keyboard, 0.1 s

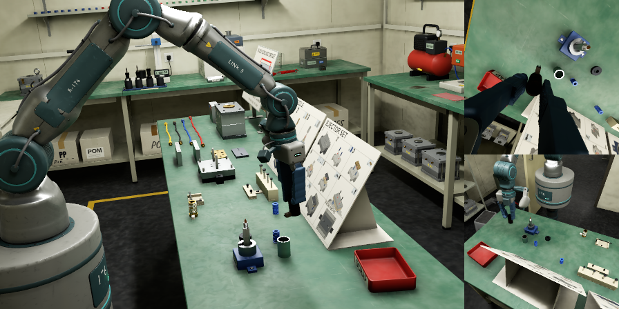R 112 488 1167, 8 100 0, -43 3 90, 27. Base. Camera 684, -2 30 95, 100 7 0

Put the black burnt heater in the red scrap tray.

> d27 f3 s11 k1 q4 l1 x12
